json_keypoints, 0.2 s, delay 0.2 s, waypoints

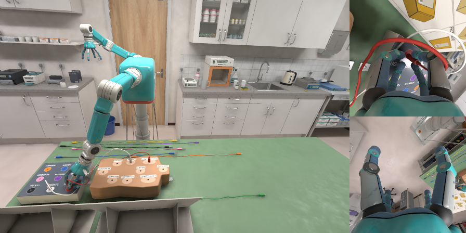R 398 -125 1396, -1 0 -100, 0 100 0, 126, tips 0 -73 123, 72 0 123, 0 72 123, -72 0 123. L 273 759 928, 47 35 -81, 1 91 41, 23, tips 0 20 123, 17 0 122, 0 -16 122, -19 0 123. Base. Camera -155 1350 1625, -10 -88 -47, -99 9 5
{"right": {"points": [398.8, -124.9, 1516.2, 398.2, -198.0, 1396.2, 397.9, -51.9, 1396.2], "thumb": [0.0, -72.6, 123.2], "index": [72.4, 0.0, 123.3], "middle": [0.0, 72.4, 123.3], "ring": [-72.4, 0.0, 123.3]}, "left": {"points": [216.1, 716.3, 1024.9, 273.3, 778.1, 936.8, 272.7, 739.1, 919.4], "thumb": [0.0, 19.7, 122.8], "index": [16.9, 0.0, 122.3], "middle": [0.0, -16.4, 122.0], "ring": [-19.0, 0.0, 122.6]}, "base": [0.0, 0.0, 0.000]}

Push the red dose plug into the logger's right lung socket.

{"right": {"points": [398.5, -124.9, 1516.2, 397.9, -197.9, 1396.2, 397.5, -51.8, 1396.2], "thumb": [0.0, -72.5, 123.2], "middle": [0.0, 72.3, 123.3]}, "left": {"points": [210.6, 711.8, 1034.9, 267.9, 775.7, 947.7, 267.3, 732.5, 928.5], "thumb": [0.0, 20.7, 123.8], "index": [20.0, 0.0, 122.9], "middle": [0.0, -20.2, 122.5], "ring": [-20.4, 0.0, 123.9]}, "base": [-0.3, 0.0, 0.001]}
